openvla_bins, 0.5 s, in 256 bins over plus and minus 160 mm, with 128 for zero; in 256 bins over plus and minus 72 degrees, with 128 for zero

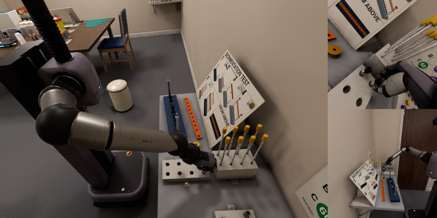R 148 215 597, 9 74 67, 100 -7 -5, 12, tips 13 26 105, 20 50 106, 5 50 105, -8 34 55. Base. Camera 1437, -9 -73 -67

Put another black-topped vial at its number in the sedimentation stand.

127 123 123 128 128 128 0 129 134 126 127 124 127 128 127 127 128 128 126 128 128 128
